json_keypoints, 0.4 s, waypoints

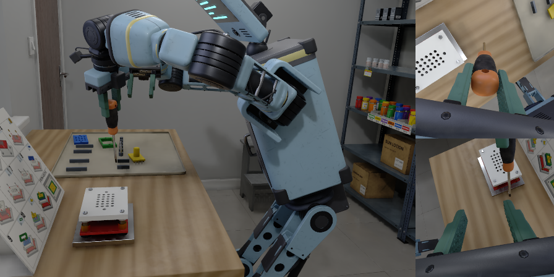R 450 123 310, -2 67 -74, 100 2 -1, 52. L 508 264 287, 1 -34 -94, -52 -81 28, 33. Base. Camera 288 1273 491, -4 -96 -26, -100 3 5
{"right": {"points": [452.8, 42.2, 398.7, 414.5, 122.1, 310.2, 486.3, 123.1, 309.2]}, "left": {"points": [506.8, 304.1, 399.5, 494.1, 242.5, 294.0, 521.2, 284.9, 279.1]}, "base": [0.0, 0.0, 0.000]}

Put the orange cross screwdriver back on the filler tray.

{"right": {"points": [452.6, 42.6, 398.1, 414.6, 122.5, 309.5, 486.4, 123.0, 308.1]}, "left": {"points": [490.7, 302.6, 387.0, 491.2, 239.9, 284.2, 490.2, 257.9, 275.2]}, "base": [-0.1, 0.2, 0.000]}
